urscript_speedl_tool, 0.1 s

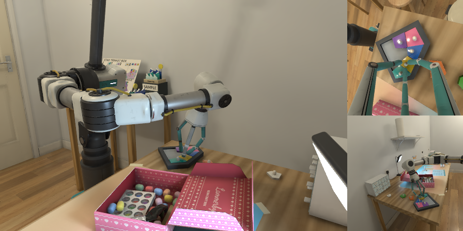R 41 420 897, -25 94 24, 69 34 -64, 18, tips 0 -16 200, 14 7 199, -13 7 199. Camera 462, 0 29 96, 100 1 0

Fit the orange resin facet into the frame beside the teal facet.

speedl(in_tool([0.006, -0.002, -0.044, 0.05, 0.12, 0.33]), a=5)
rq_move(223)
set_thumb([0.000, 0.000, 0.000])
set_index([0.000, 0.000, 0.000])
set_middle([0.000, 0.000, 0.000])
